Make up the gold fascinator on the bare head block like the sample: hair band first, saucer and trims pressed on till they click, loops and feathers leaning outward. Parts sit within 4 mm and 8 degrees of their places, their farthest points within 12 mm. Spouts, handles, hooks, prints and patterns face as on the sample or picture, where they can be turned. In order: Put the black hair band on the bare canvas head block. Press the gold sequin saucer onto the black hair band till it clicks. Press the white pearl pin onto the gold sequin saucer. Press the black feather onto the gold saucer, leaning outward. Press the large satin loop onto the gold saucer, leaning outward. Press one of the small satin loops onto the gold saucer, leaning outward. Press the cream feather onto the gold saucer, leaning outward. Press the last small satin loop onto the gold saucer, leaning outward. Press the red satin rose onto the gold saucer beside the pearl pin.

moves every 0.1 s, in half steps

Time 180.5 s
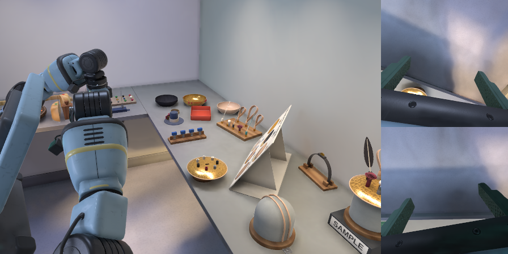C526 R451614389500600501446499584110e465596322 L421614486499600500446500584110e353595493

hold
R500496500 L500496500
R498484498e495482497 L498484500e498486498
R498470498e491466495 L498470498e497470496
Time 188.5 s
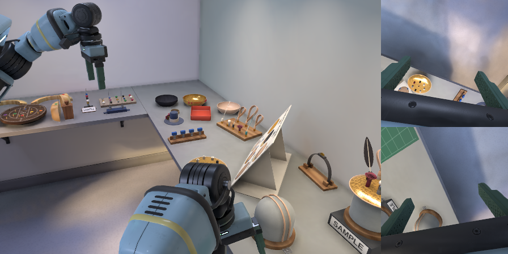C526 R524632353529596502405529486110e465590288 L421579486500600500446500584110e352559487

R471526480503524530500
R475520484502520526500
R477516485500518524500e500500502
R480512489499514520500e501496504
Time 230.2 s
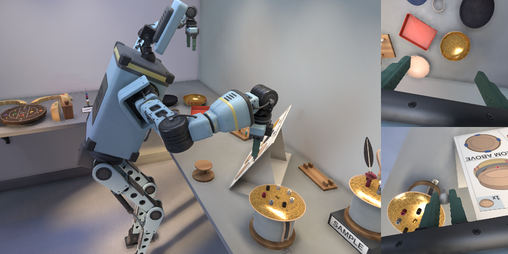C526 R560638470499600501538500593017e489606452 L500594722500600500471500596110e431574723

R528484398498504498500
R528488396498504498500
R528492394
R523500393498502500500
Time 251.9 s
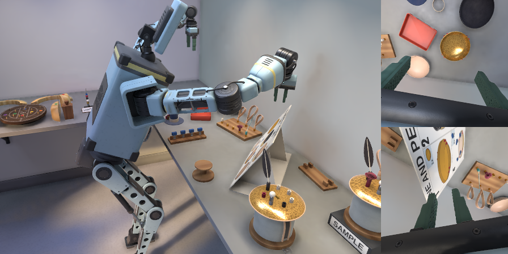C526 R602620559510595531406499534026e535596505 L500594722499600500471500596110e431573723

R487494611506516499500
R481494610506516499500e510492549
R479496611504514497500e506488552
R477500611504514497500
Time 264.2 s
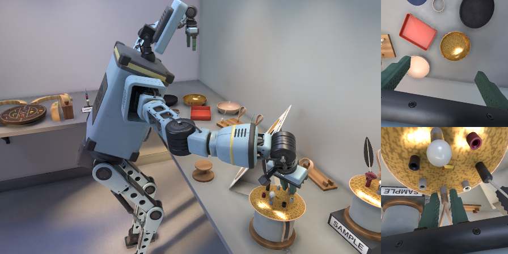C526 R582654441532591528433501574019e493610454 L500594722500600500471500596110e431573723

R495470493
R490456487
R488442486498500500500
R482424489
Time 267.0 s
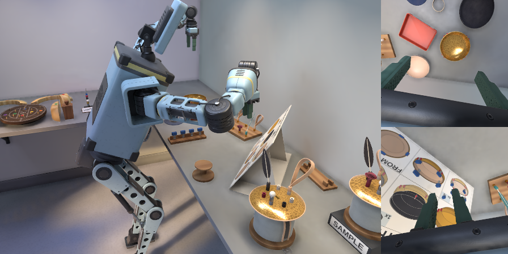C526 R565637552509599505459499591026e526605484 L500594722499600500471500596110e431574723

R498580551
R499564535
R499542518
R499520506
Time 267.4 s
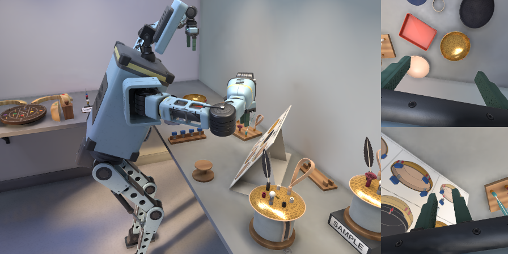C526 R565651560509600505459499591026e529611488 L500594722499600500471500596110e431574723

hold
hold
hold
hold
B500500505
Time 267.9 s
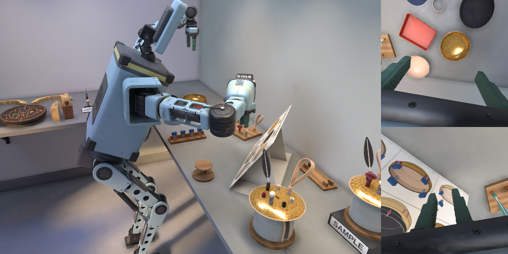C526 R565651560509599505459499591026e529611488 L500594722499600500471500596110e431574723

B500500518
B500500536
B500500551
B500500559
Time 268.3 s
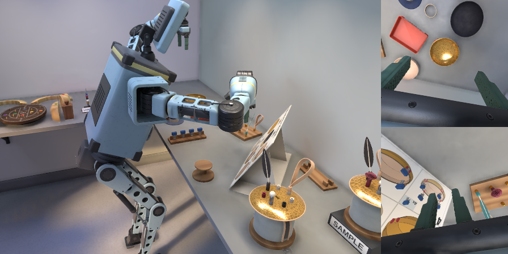C526 R567651577508599506449499586026e538611499 L483594730499600500460500592110e418574723

B500500559
B500500551
B500500538
R502500500 B500500519
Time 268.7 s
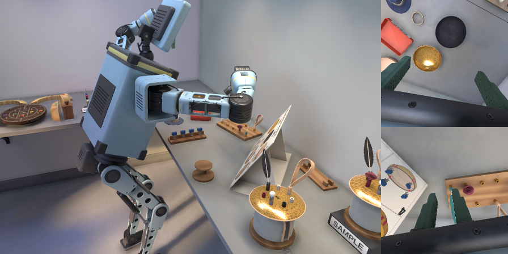C526 R566651597507600507437499578026e549611517 L462594737500600500447500585110e396574721

hold
hold
hold
hold
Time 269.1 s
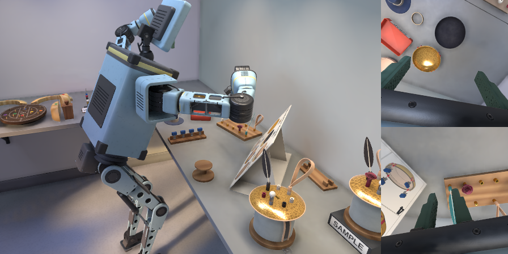C526 R567651597507599507437499578026e550611518 L463594737500600500448500585110e395574721

hold
R506496515
R514494534
R526502563498502502500
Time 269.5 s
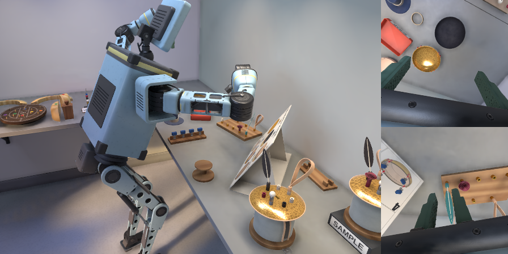C526 R568651602507600507437499578026e551611522 L462594737500600500448500585110e395574721

R536518583496504503500
R543534590496504503500
R548546587496504503500
R555554578497506505500e493512598
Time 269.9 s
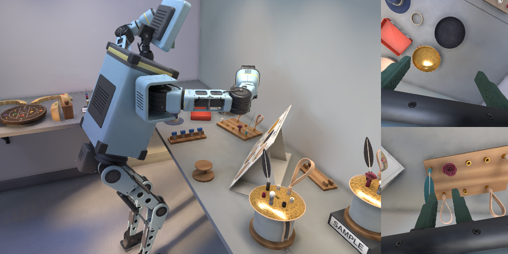C526 R578659621504600504440499580026e552613543 L462594737500600500447500585110e395574721

R561558563499506504500e488514589
R563568537498504502500e487520571
R559578513498504502500
R544566497
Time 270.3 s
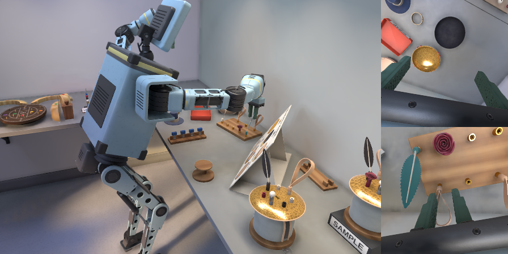C526 R590674627500600502443499582026e549617560 L462594737499600500447500585110e395574721

R527544490
R513520492
hold
hold
R500502500
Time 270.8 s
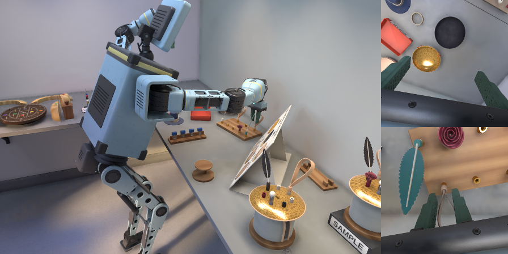C526 R592678626501600502443499582026e549620561 L462594737500600500447500585110e395574721

hold
hold
R500512498498500500500
R501526496
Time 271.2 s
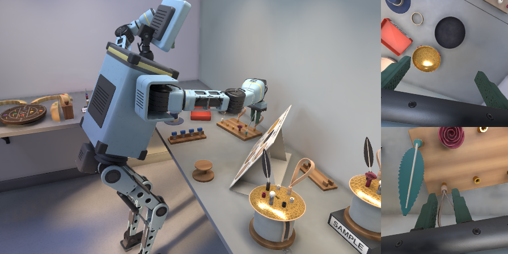C526 R592679625501600501443499582026e549620561 L462594737500600500447500585110e395574721

R502534498
R502532500
R500530502
R500524502
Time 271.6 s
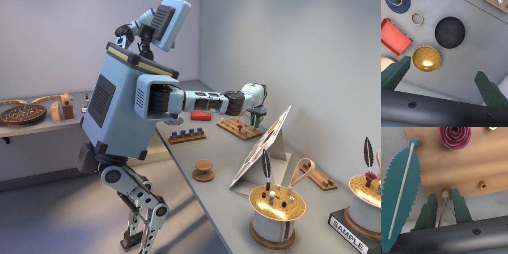C526 R592686625501600501443500582026e548624562 L462594737500600500447500585110e395574721

R502516502
R502510500
hold
hold
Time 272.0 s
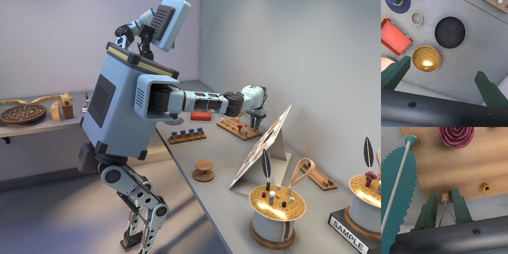C526 R593688625501600501443500582026e547625563 L462594737500600500447500585110e395574721

R498500500500500502474
hold
R500500500
hold
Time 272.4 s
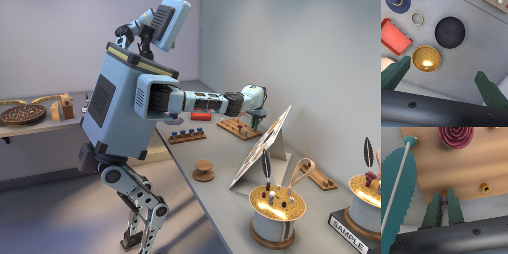C526 R593688625500600501443499582011e547625563 L462594737500600500447500585110e395574721

R500498500
R500492500
R500484500
R500472500
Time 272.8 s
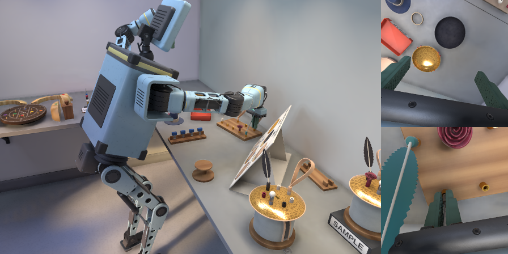C526 R593687625500600501443499582006e548624562 L462594737500600500447500585110e395574721

R500466500
R500476500
R500492500
hold
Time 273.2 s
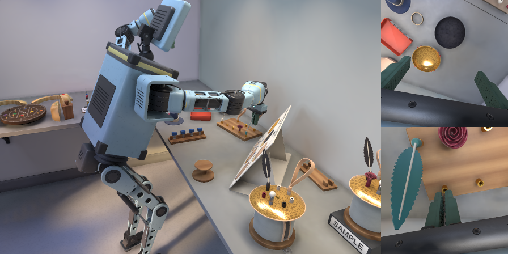C526 R593682625500600501443499582005e548622562 L462594737500600500447500585110e395574721

hold
R508488489
R516474475500504498500
R521454454500514498500e513472455
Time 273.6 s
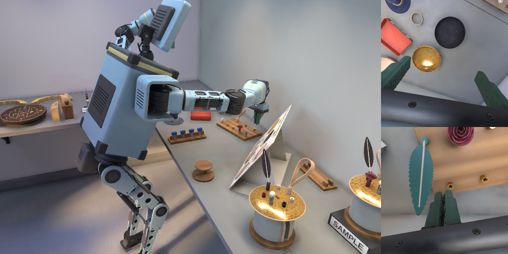C526 R595678622501600501445500583005e549621560 L462594737500600500447500585110e395574721

R518438436500524500500
R500430423502532500500
R477432419502534498500
R461432421500534498500
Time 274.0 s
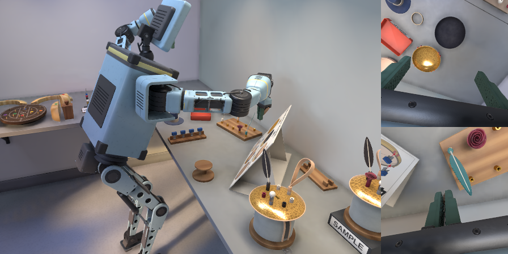C526 R594663606503600502466499594005e552615542 L462594737500600500447500585110e395574721

R452430427500532500500
R445428434500522500500e493472416
R442428438e491470429
R439434435e487474431
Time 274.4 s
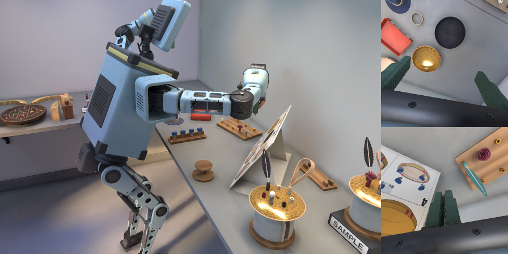C526 R582647592504600502478499598005e551610523 L462594737500600500447500585110e395574721

R438444429e479482422
R441464420
R448482417
R461500433
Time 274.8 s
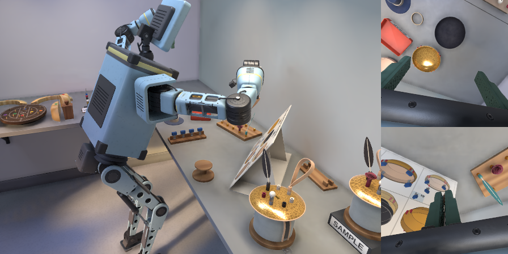C526 R571640575504600502478499598005e545608505 L462594737500600500447500585110e395573721

R475504457
R489506480
hold
R500500500500502500500
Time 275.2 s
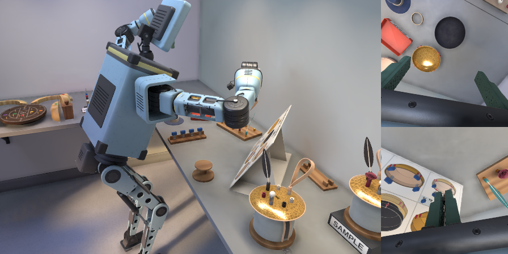C526 R568641571504600502478499598005e543608500 L462594737500600500447500585110e395573721

hold
R500500500500500500500
B500500499
B500500490
B500499474
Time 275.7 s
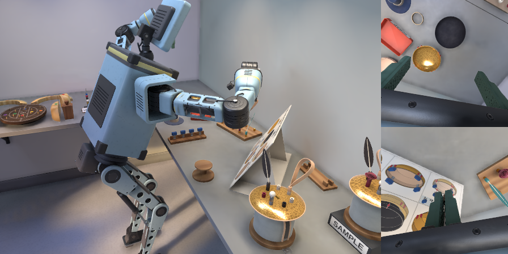C526 R568641569504600502479499598005e542608498 L464594737500600500448500586110e397573721

B500498456
B499498443
B499498437
B499498439
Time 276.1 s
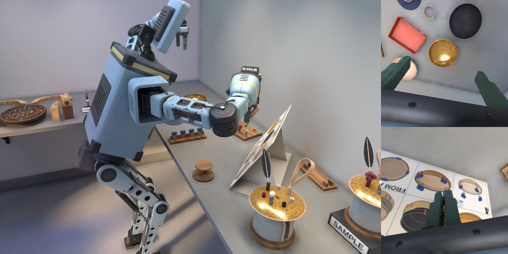C526 R564641546504600501495499600005e527608480 L488594727499600500462500593110e418573723

B499498447
B500498460
B500499478
hold
